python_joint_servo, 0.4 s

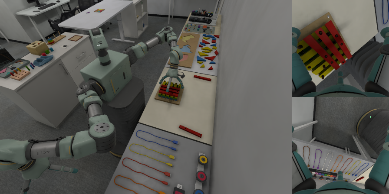R joints 105 24 66 111 26 126 -94, 164 -586 198, 0 0 -100, 0 100 0, 142, tips 0 -108 127, 96 55 129, -96 55 129. L joints 116 66 -113 129 -90 69 -43, 387 206 106, 7 -46 -89, 14 -88 46, 142, tips 0 101 134, 87 -50 134, -87 -50 134. Torso joints 249. Base. Camera 621 -488 838, -36 55 -75, 87 49 -5
right.servo_j([1.837, 0.416, 1.150, 1.934, 0.448, 2.205, -1.644])
right.gripper.move(0.142)
right.move_thumb(0.000, -0.108, 0.127)
right.move_index(0.096, 0.055, 0.129)
right.move_middle(-0.096, 0.055, 0.129)
left.servo_j([2.021, 1.151, -1.971, 2.243, -1.564, 1.205, -0.756])
left.gripper.move(0.142)
left.move_thumb(0.000, 0.101, 0.134)
left.move_index(0.087, -0.050, 0.134)
left.move_middle(-0.087, -0.050, 0.134)
torso.move(0.249)
base.move(0.000, 0.000, 0.000)

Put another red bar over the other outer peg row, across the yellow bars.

right.move_thumb(0.000, -0.109, 0.127)
right.move_index(0.096, 0.055, 0.128)
right.move_middle(-0.096, 0.055, 0.128)
left.servo_j([1.963, 0.907, -1.891, 2.032, -1.482, 1.188, -0.767])
left.move_index(0.088, -0.051, 0.134)
left.move_middle(-0.088, -0.050, 0.133)
